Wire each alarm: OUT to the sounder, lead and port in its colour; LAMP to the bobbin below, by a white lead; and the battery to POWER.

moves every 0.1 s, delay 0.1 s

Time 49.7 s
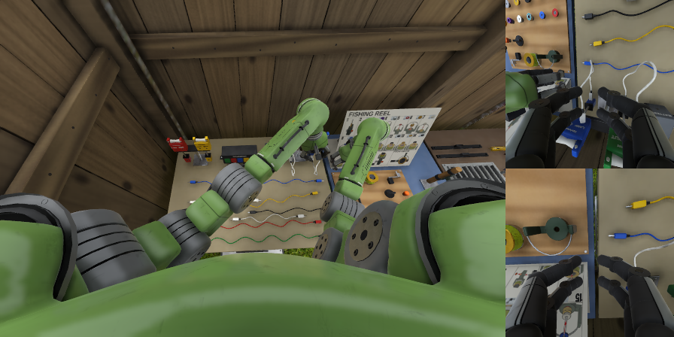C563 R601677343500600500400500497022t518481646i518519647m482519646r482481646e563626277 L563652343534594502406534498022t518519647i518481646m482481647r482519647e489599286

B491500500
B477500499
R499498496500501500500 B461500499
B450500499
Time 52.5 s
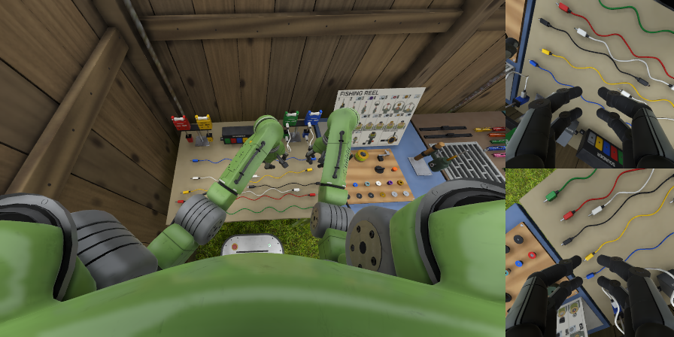C563 R564664342501600500415500552022t518481646i518519647m482519646r482481646e550618267 L516663340518597513421522443022t518519647i518481646m482481647r482519647e463610267

R445502497500524501500 L439513497497477504500
R445503498500524501500e490496497 L439513497496478504500e483506486
R445503498500525501500e490497500 L439513498496478504500e485510489
R445503498500525501500e490496502 L440513499496478503500e487509491
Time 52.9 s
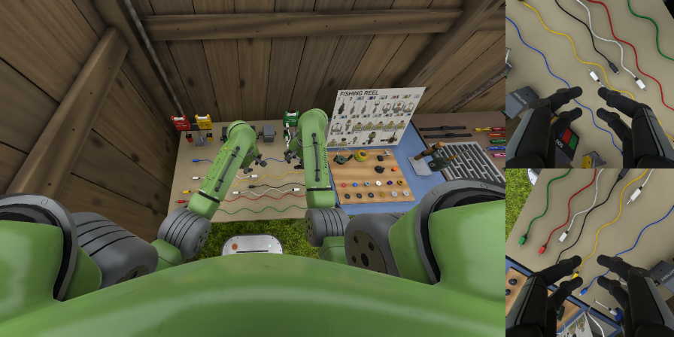C563 R540665341501600500439500579022t518481646i518519647m482519646r482481646e546616266 L490669340509599513443515419022t518519647i518481646m482481647r482519647e455612261

R446503499500525501500e489495505 L440513499496478503500e489506493
R446505499500525501500 L440513498495478503500
R447509498500524501500 L439513498495478502500
R449514498500522501500 L440514499496479502500
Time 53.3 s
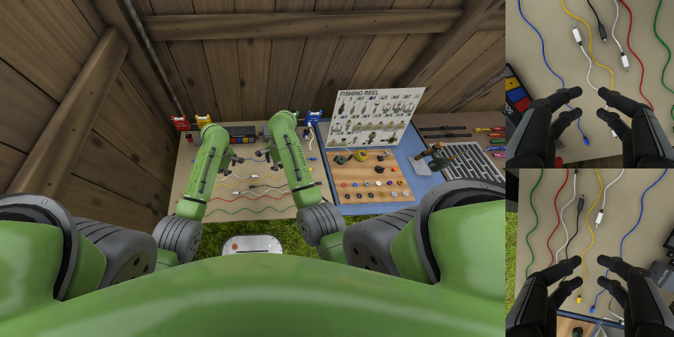C563 R517668341501600500471500596022t518481646i518519647m482519646r482481646e541614268 L464675339503600507472508404022t518519647i518481646m482481647r482519647e451614259

R453523499501519501500 L441517499496481502500
R459531499501515501500 L444520499496483501500
R469533499500510501500 L452521499497487501500
R479530499500507501500 L461519498499491501500
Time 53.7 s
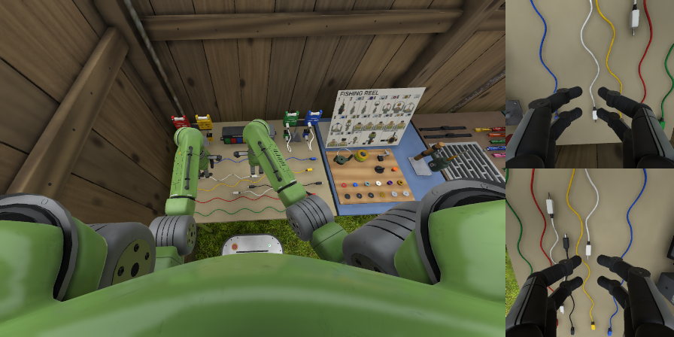C563 R500680340501600499493501600022t518481646i518519647m482519646r482481646e535616272 L441683339501600502497502400022t518519647i518481646m482481647r482519647e448616261

R486524499501504501500 L472515499500494501500
R491517499501502501500 L481510499500497501500
R496509499 L491505499500499501500
hold
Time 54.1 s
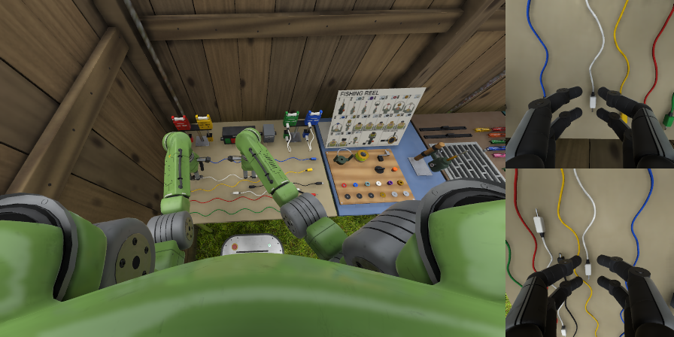C563 R495688340500600500498500600022t518481646i518519647m482519646r482481646e533618273 L431688339500600501503501400022t518519647i518481646m482481647r482519647e446618263

hold
hold
hold
hold
R502500499 L501499498
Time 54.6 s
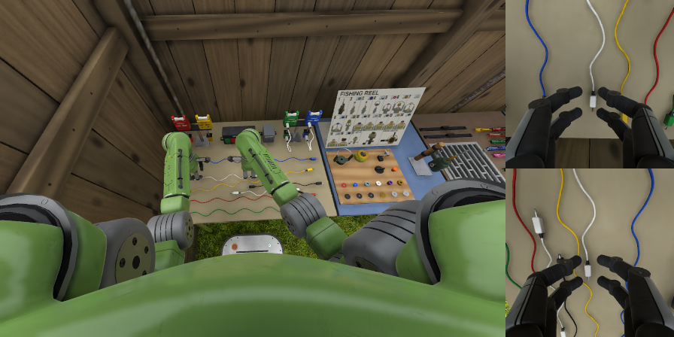C563 R495688340500600500498500600022t518481646i518519647m482519646r482481646e533618273 L431688339500600501503501400022t518519647i518481646m482481647r482519647e446618263

L502499498
hold
R501499499
hold
L500501499
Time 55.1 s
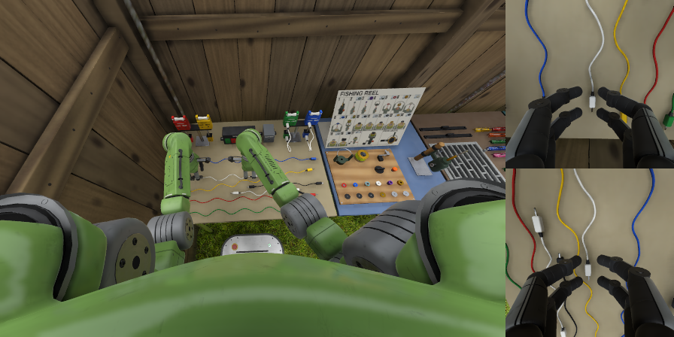C563 R496688340500600500498500600022t518481646i518519647m482519646r482481646e533618273 L432688339500600501503501400022t518519647i518481646m482481647r482519647e446618262

R500504498 L500505498
R501510497 L500510497
R501515496 L501514496
R501517497 L501517496
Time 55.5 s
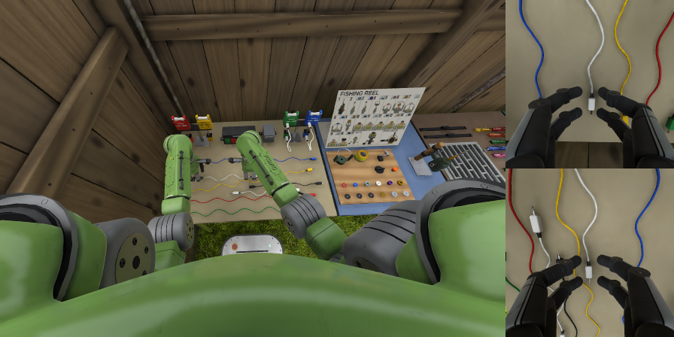C563 R496692340500600500498500600022t518481646i518519647m482519646r482481646e534620273 L432692338500600501503501400022t518519647i518481646m482481647r482519647e446619262

R501516498 L501516497
R501514498 L500513499
R500510499 L500509500
R501506499 L501506499
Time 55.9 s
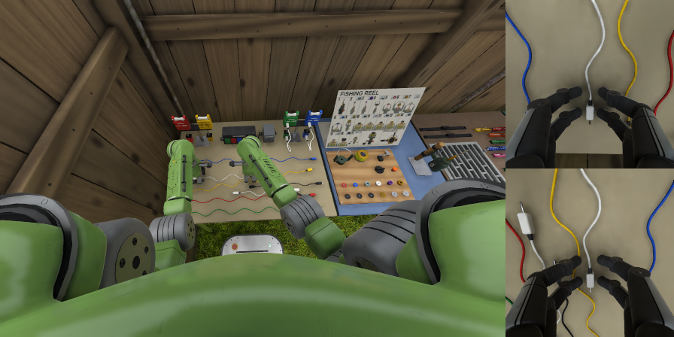C563 R496698339500600500498500600022t518481646i518519647m482519646r482481646e533621273 L432698337500600501503501400022t518519647i518481646m482481647r482519647e446621262

R501503499 L501503499
hold
hold
Rt500502500i500497499m500498500r500502500 Lt500497500i500502500m500503500r500498500
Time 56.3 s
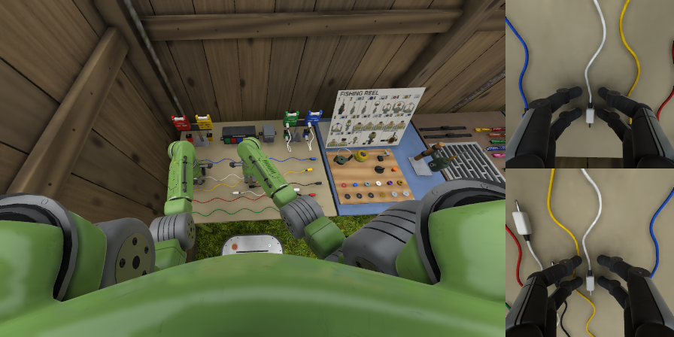C563 R496699339500600500498500600022t518481646i518519647m482519646r482481646e533622273 L432699338500600501503501400022t518519646i518481646m482481647r482519646e446621262

Rt500504500i500494499m500495500r500504500 Lt500495500i500505500m500505500r500496500
Ri500495500r500504500
Rt500504500i500496500m500495500r500505500 Lt500495500i500505500m500505500r500496500
Rt500504500i500496500m500495500r500505500 Lt500495500i500505500m500505500r500496500
Rt500504500i500495500m500495500r500505500 Li500505500m500505500r500496500
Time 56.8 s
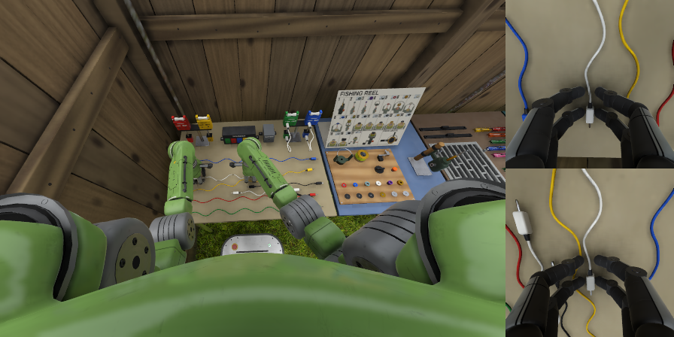C563 R496699339500600500498500600012t518485646i518513646m482514647r482485646e533622273 L432699338500600501503501400011t518513646i518486647m482486647r482515646e446621263

Rt500504500m500498500r500502500 Lt500495500i500505500m500505500r500498500
Rt500504501i500496501m500500499r500499500 Lt500495500i500505500m500500499r500501500
Rt500504500i500495500m500500499 Lt500495500i500505500m500500499
Rt500505500i500495500 Lt500495500i500505500
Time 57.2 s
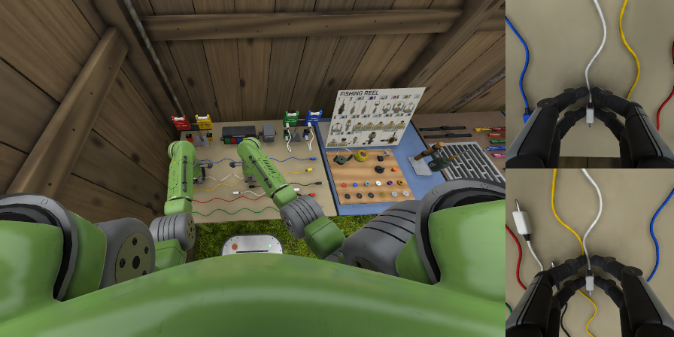C563 R496699339500600500498500600003t518490647i518509647m482513647r482486647e533622273 L432699338500600501503501400000t518508647i518491647m482487647r482514647e446621262

Rt500505500i500494500r500501500 Lt500495500i500506500
Rt500505500i500494499 Lt500494499i500507499r500499500
Rt500502499i500496498m500499500r500503499 Lt500497499i500505499
Rt500518490i500474484m500476488r500526487 Lt500481490i500526485m500523489r500476489
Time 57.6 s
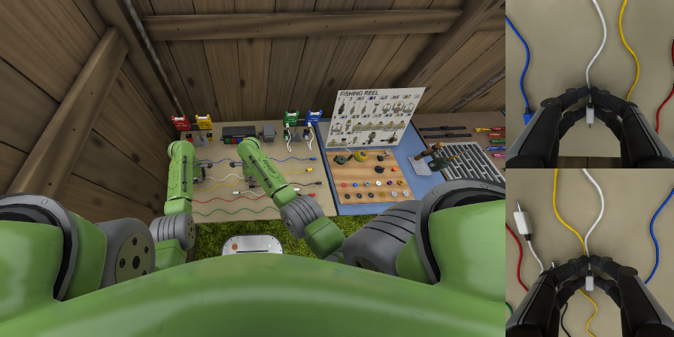C563 R496699339500600500497500600000t519492648i518506648m482513646r482486647e533622274 L432699338500600502503502400000t518506648i518492648m482487646r482515647e446621263

R500501500t500532478i500456464m500457470r500544469 Lt500467477i500544465m500542471r500457471
Rt500540468i500448447m500448454r500552454 Lt500458465i500554446m500551454r500448454
Ri500450449 Lm500550455r500449455
Rm500450455 Lt500462467i500551448r500450456
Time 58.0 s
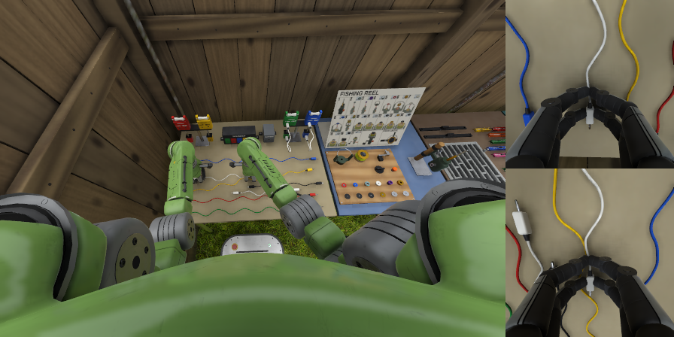C563 R496699339500600500498500600000t519495646i518503646m482511645r482489645e533622273 L432699338500600501503501400000t518502646i518494647m482490645r482512645e446621262

Rm500450456 Lt500463469
hold
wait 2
R500492499500499500500 L500493499
R499484499 L500484499500501500500
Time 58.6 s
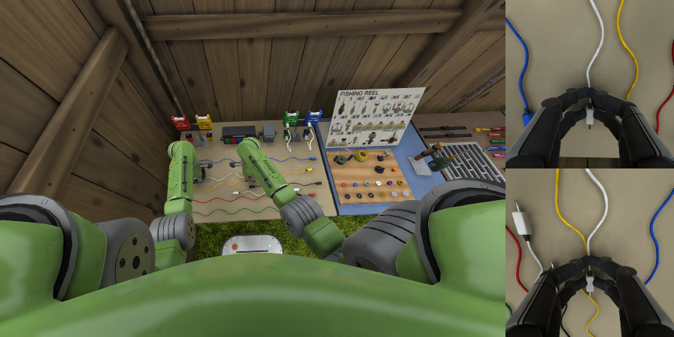C563 R496699339500600500497500600000t519495646i518504646m482511645r482489645e533621273 L432699337500600501503501400000t518502645i518494647m482490645r482512645e446621262

R495477498501495500500 L499476499500505500500
R490474496502489500500 L498473498500510500500
R482475493502482500500 L496479497500517501500
R477479493503478501500 L494487497500523501500
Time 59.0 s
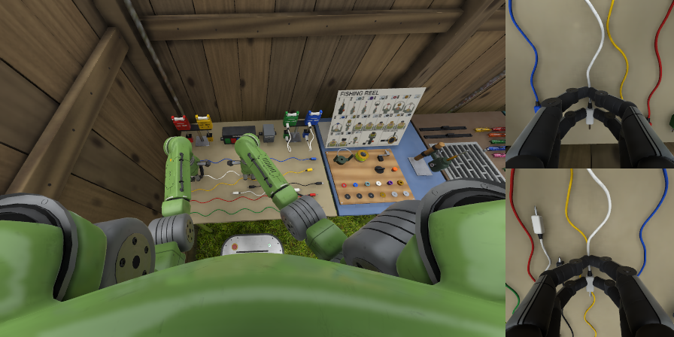C563 R492689338500600502486498599000t519495646i518504646m482511645r482489645e533619271 L431689337500600502492502400000t518502645i518494647m482490645r482512645e446618260

R475481492503474501500e494501498 L493494497499526500500e499499500
R474481492503473501500 L492496498499527500500
R474480493503472502500 L492498497500528500500
R475480493503472502500 L491499497500528501500
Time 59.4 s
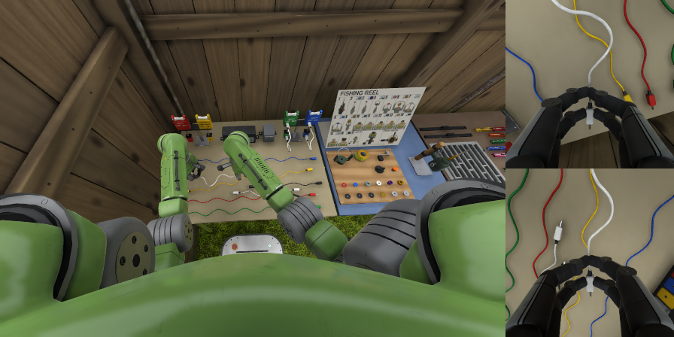C563 R481680335497600506450493586000t519495646i518504646m482511645r482489645e530618270 L428686336500600501455501411000t518502645i518494647m482490645r482512645e445618260

R475480492503472503500 L491500497500528501500
R476480493502473503500 L491499498500528500500
R477480494502473503500 L491499498500528500500
R476480494502473503500 L490500498500527501500
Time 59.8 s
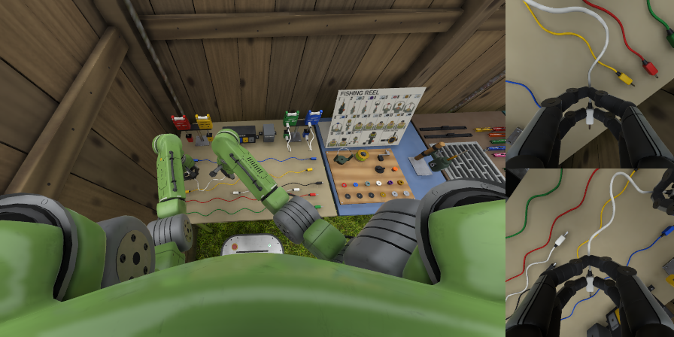C563 R470672333490599507420488558000t519495646i518504646m482511645r482489645e527616271 L423686335500600501422501437000t518502645i518494647m482490645r482512645e444620261

R476481495501472504500 L490499499500528501500
R476482496501472504500 L490500499500528501500
R477485496501475504500 L490501500500525500500
R478490496500478503500 L491503500500522500500
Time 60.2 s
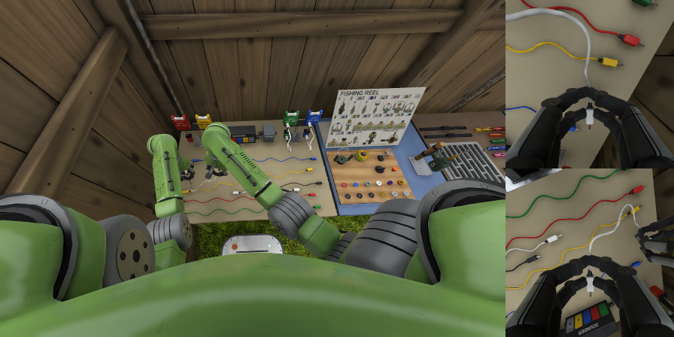C563 R459664331483598504404482521000t519495646i518504646m482511645r482489645e523614274 L419687335500600501404500473000t518502645i518494647m482490645r482512645e443621262

R481497497500483502500 L493504500501518501500
R484501498500487502500 L494505500501513501500
R491502497 L497503500500507500500
R498500498500498501500
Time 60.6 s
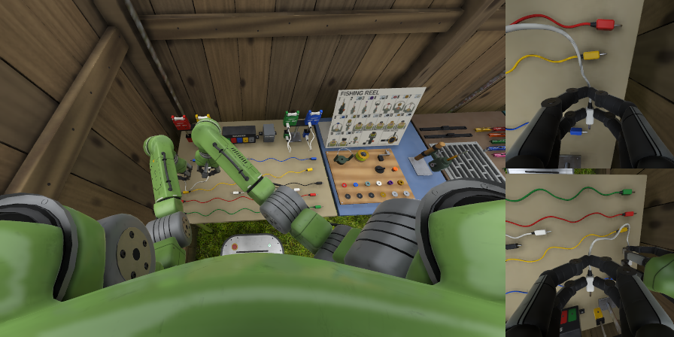C563 R451663330480598499402480498000t519495646i518504646m482511645r482489645e519613277 L415689336500600501400500497000t518502645i518494647m482490645r482512645e443622263

hold
Le501505499
hold
L501499499
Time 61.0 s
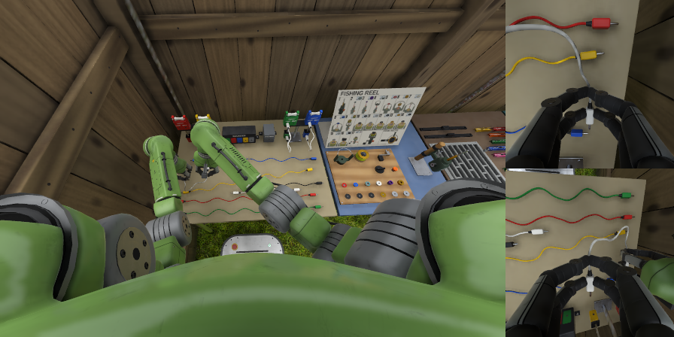C563 R451663330479598499402479497000t519495646i518504646m482511645r482489645e519613277 L415689336500600501400500497000t518502645i518494647m482490645r482512645e442623263

hold
B506500500
B518500500
B531500501
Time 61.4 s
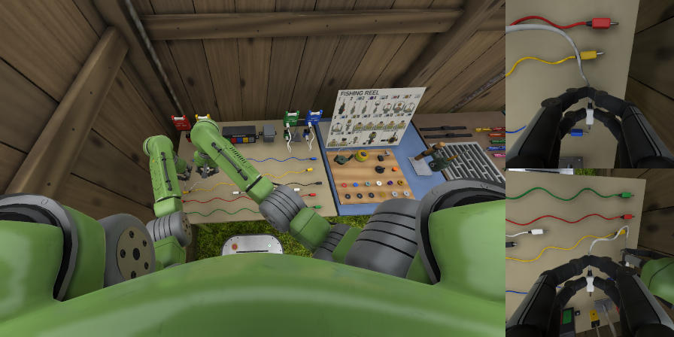C563 R451663331479598500402479497000t519495646i518504646m482511645r482489645e519613280 L415689337500600502400500497000t518502645i518494647m482490645r482512645e443623266

R501502505 B541500501
B547500501
B549499501
B546499501
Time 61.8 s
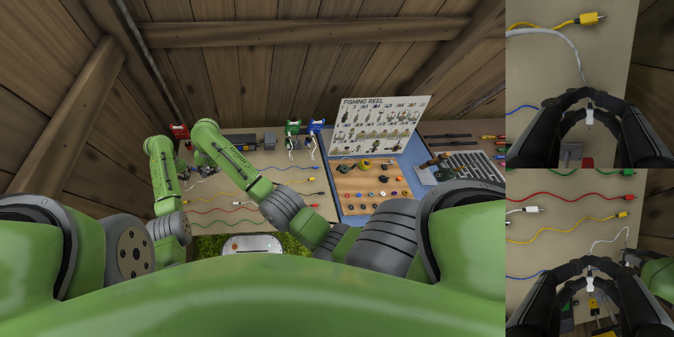C563 R451664330479598499402479497000t519495646i518504646m482511645r482489645e519613280 L415689336500600501400500497000t518502645i518494647m482490645r482512645e443623265

B539500500
B528500500
B516500500
R501498495501500500500
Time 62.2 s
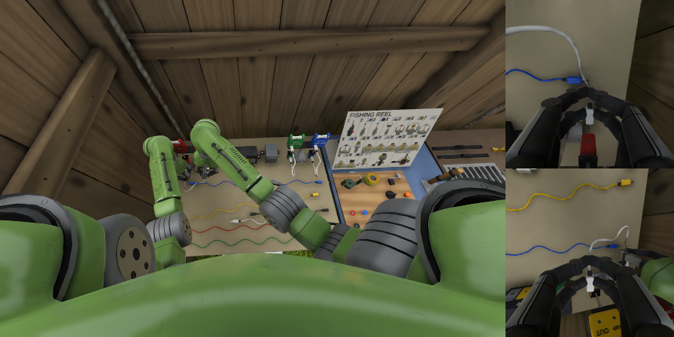C563 R451664328479598499402479497000t519495646i518504646m482511645r482489645e519613274 L415689334500600501400500497000t518502645i518494647m482490645r482512645e443623260

hold
hold
hold
R501500503
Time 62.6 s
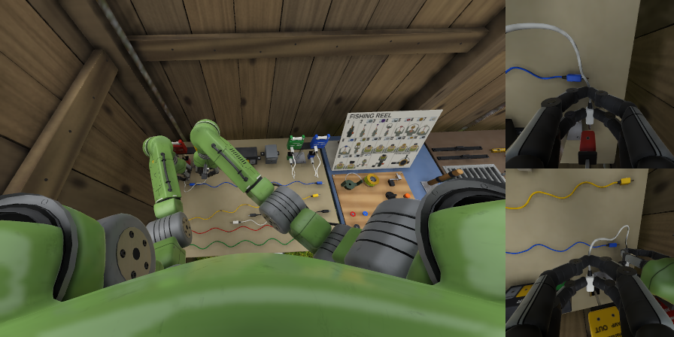C563 R451663330479598500402479497000t519495646i518504646m482511645r482489645e519613278 L415689336500600501400500497000t518502645i518494647m482490645r482512645e443623264

hold
hold
hold
hold
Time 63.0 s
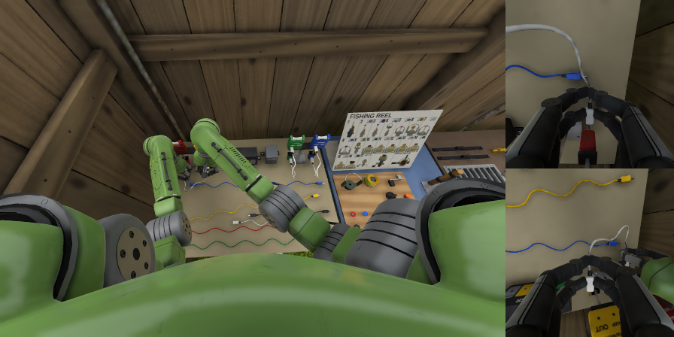C563 R451664330479598499402479497000t519495646i518504646m482511645r482489645e519613276 L415689335500600501400500497000t518502645i518494647m482490645r482512645e443623262

hold
hold
hold
hold
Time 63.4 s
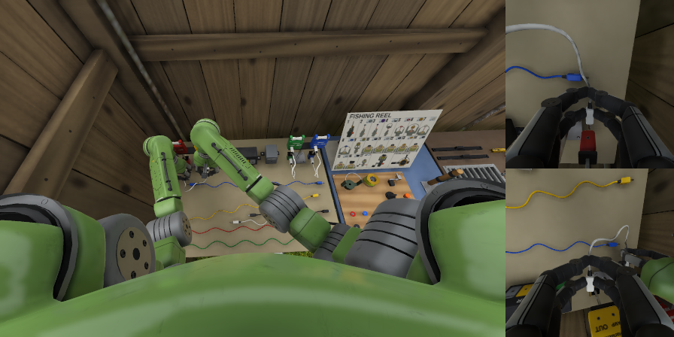C563 R451663330479598500402479497000t519495646i518504646m482511645r482489645e519613277 L415689336500600501400500497000t518502645i518494647m482490645r482512645e443623263

hold
L501499500
L502498501
L502498503
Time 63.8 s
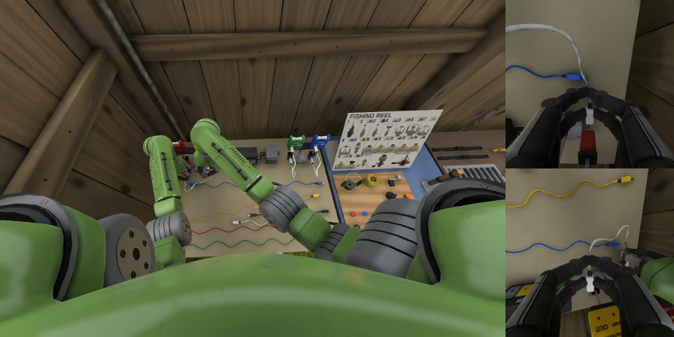C563 R451663330479598499402479497000t519495646i518504646m482511645r482489645e519613276 L415689336500600501400500497000t518502645i518494647m482490645r482512645e443623263

L502499504
L502499504501499500500
L502499504
L501498504
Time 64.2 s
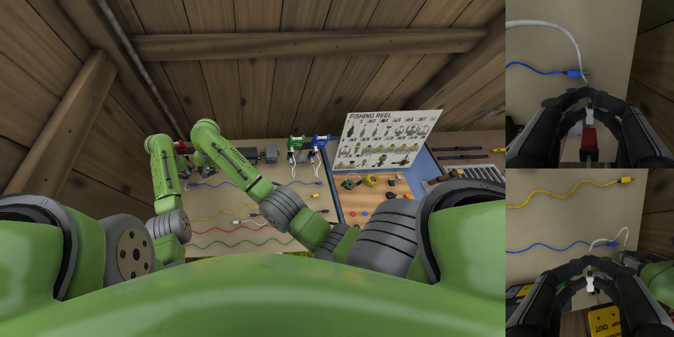C563 R451663330479598499402479497000t519495646i518504646m482511645r482489645e519613277 L416689338500600502400500496000t518502645i518494647m482490645r482512645e442623264

L501498504
L501499504
L501500503
L500499503
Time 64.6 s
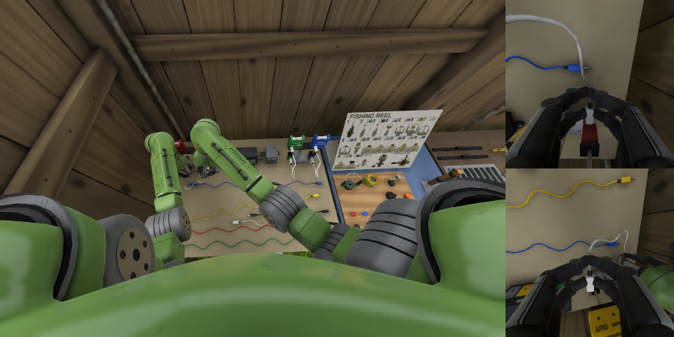C563 R451663330479598499402479497000t519495646i518504646m482511645r482489645e519613277 L416689340500600502400500496000t518502645i518494647m482490645r482512645e442622266

L500499504
L501499504
L501498505
L501497506
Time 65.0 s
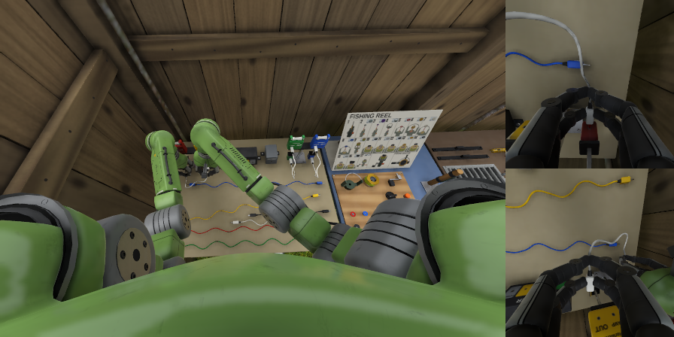C563 R451663330479598500402479497000t519495646i518504646m482511645r482489645e519613277 L416689342500600501400500496000t518502645i518494647m482490645r482512645e441622268

L501496507
L501497507
L501496509
L501495510
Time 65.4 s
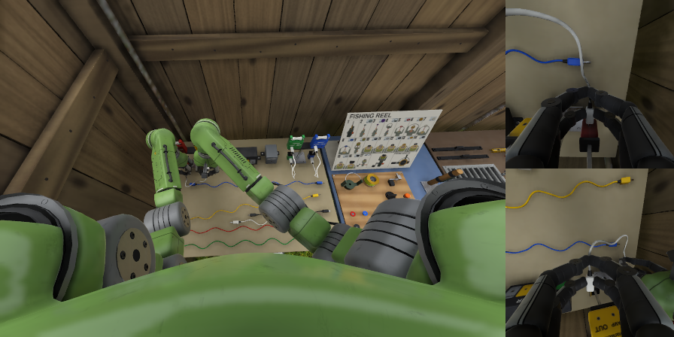C563 R451663330479598500402479497000t519495646i518504646m482511645r482489645e519613277 L416689343500600501400500496000t518502645i518494647m482490645r482512645e441622271

L501495511
L501496509
L501496508
L501497508
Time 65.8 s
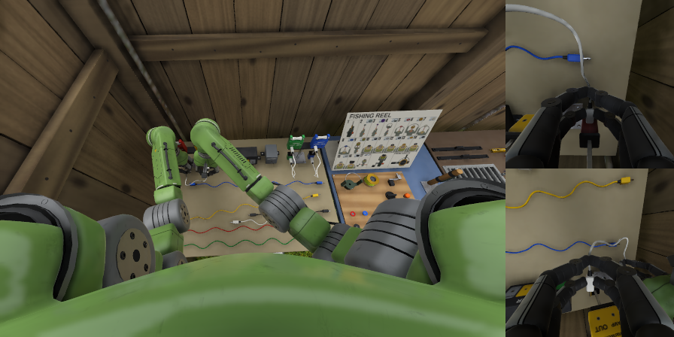C563 R451663330479598500402479497000t519495646i518504646m482511645r482489645e519613278 L416688345500600500400500496000t518502645i518494647m482490645r482512645e440621272

L501498506
L501498503
L501499502
L501499502
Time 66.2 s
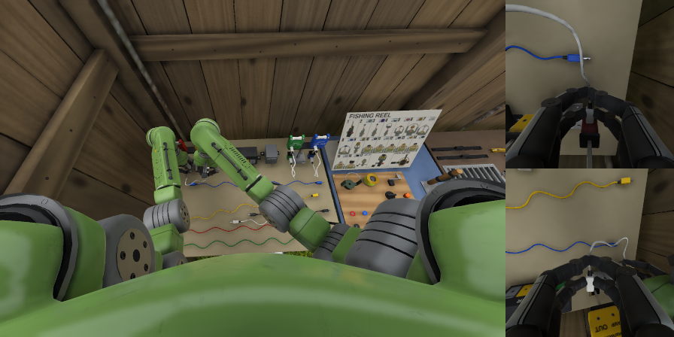C563 R451663330479598500402479497000t519495646i518504646m482511645r482489645e519613277 L416688345500600501400500496000t518502645i518494647m482490645r482512645e441621271

hold
hold
L501499500t501467473i500549454m500546461r500453462
L501498499t501484488i500531478m500530482r500470482
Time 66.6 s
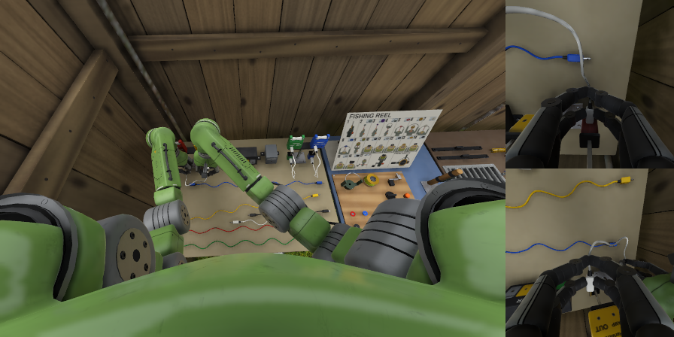C563 R451663330479598500402479497000t519495646i518504646m482511645r482489645e519613277 L416688344500600502400500496000t518502645i518494647m482490645r482512645e441621271

Lt500506499i500501496m500504498r500495498
Lt500515501i500489499m500493501r500505501
Lt500515502i500488501m500492501r500506501
L501498498t500511502i500488502m500493501r500506501
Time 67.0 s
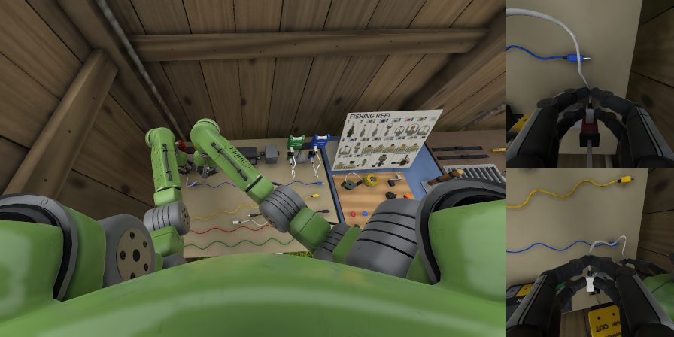C563 R451663330479598499402479497000t519495646i518504646m482511645r482489645e519613277 L416688344500600502400500496011t518515646i518487645m482485646r482515646e441621270

L501495497t500503500i500494501m500497500r500503500
L501490496t500499500i500499500r500501500
L499486493t500499500m500501500r500499500
R500499499 L497484487t500501500i500499500m500499500r500501500
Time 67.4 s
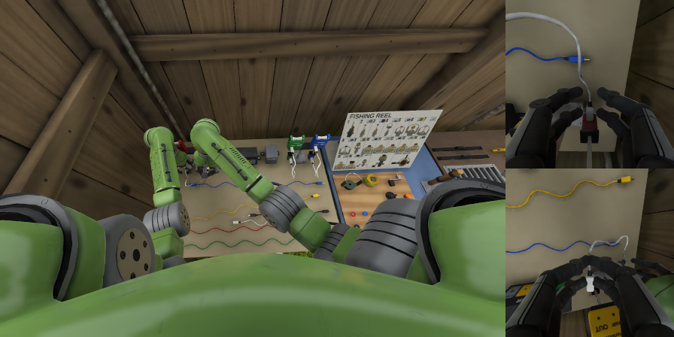C563 R451663330479598499402479497000t519495646i518504646m482511645r482489645e519613276 L416684342500600502400500496019t518517646i518482646m482482646r482518647e441621268

R494495501500500502500 L493487479
R486491502500500505500 L488492472
R476488504499500507500 L484497465499499500500
R468486506499499509500 L482499461
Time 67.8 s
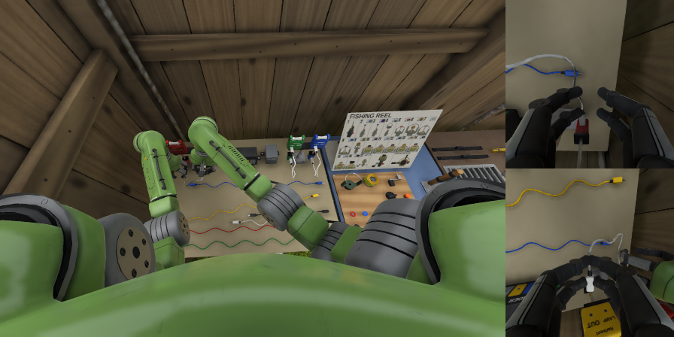C563 R444660331473596499404473497000t519495646i518504646m482511645r482489645e516611279 L410681331500600502400500496022t518519646i518481647m482481646r482519647e442620260

R461486507499499512500 L482501461499500500500
R457491507498499514500 L483501463
R457498505498499514500 L487501470
R461504503499499513500 L491500478
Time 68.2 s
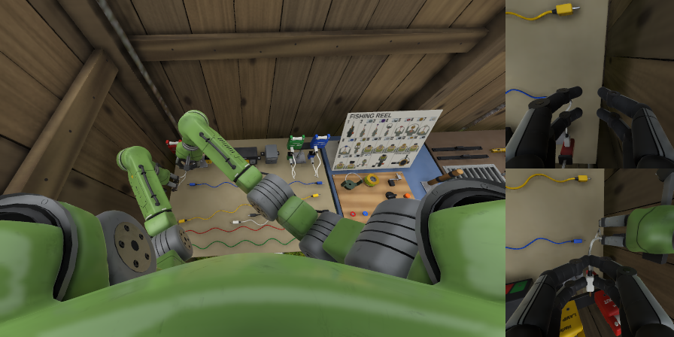C563 R426657334457590495410457497000t519495646i518504646m482511645r482489645e509608285 L403681316500600502400501496022t518519646i518481647m482481646r482519647e445621251

R468508503499499510500 L496499488
R475509504500500508500
R485508506500500506500
R494506507
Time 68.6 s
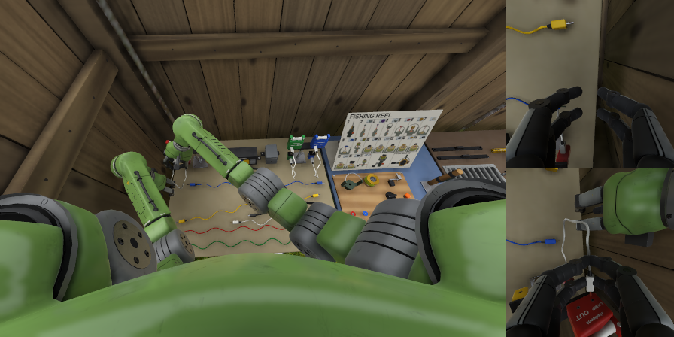C563 R414660337447585494415447497000t519495645i518504646m482511645r482489645e505607288 L402681313500600501400500496022t518519646i518481647m482481646r482519647e446621249

R499503505
hold
Rt500537470
hold
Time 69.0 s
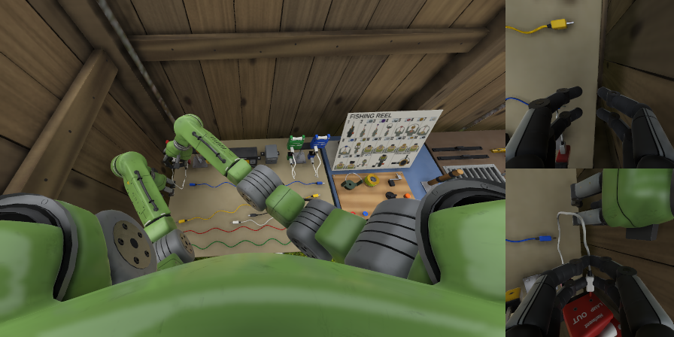C563 R414661338446584494416446497000t519495645i518504646m482511645r482489645e504607289 L402681313500600501400500496022t518519646i518481647m482481646r482519647e446621249

hold
hold
R500499500
R500499502501500501500
R500499503
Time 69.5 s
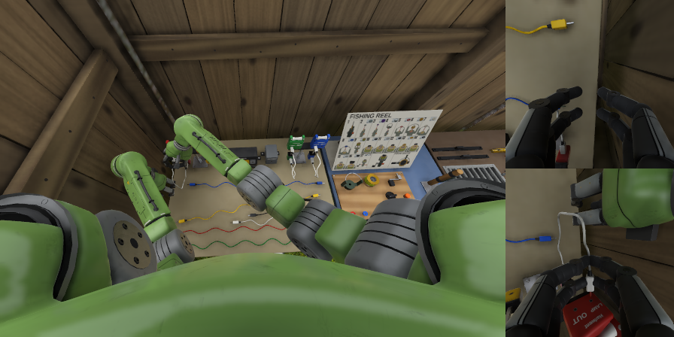C563 R413661338446584494416446496000t519495645i518504646m482511645r482489645e504607289 L402681314500600501400500496022t518519646i518481647m482481646r482519647e446621249

R501500503
R501499504
R501499504
R501498504
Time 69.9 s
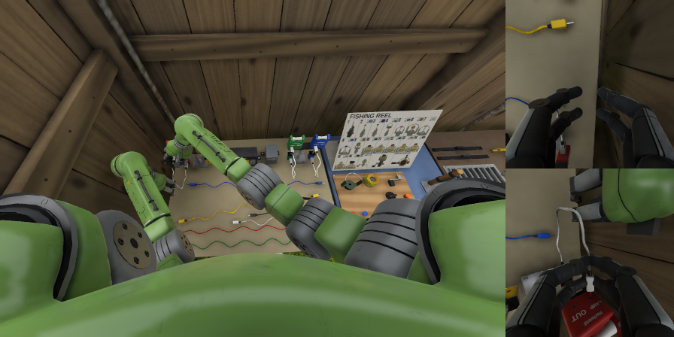C563 R413661340445584494416445496000t519495645i518504646m482511645r482489645e503606291 L402681314500600501400500496022t518519646i518481647m482481646r482519647e446621249

R501499503
R501499504
R501498505
R501497506
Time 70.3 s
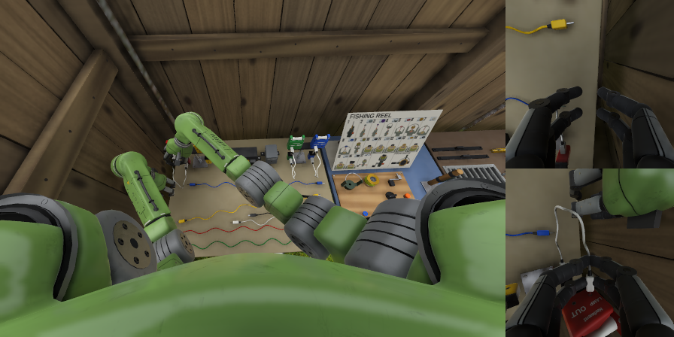C563 R413661342446584494416445496000t519495645i518504646m482511645r482489645e503605292 L402681314500600501400500496022t518519646i518481647m482481646r482519647e446621250

R501497507
R501497507
R502496508
R502495509501501500500
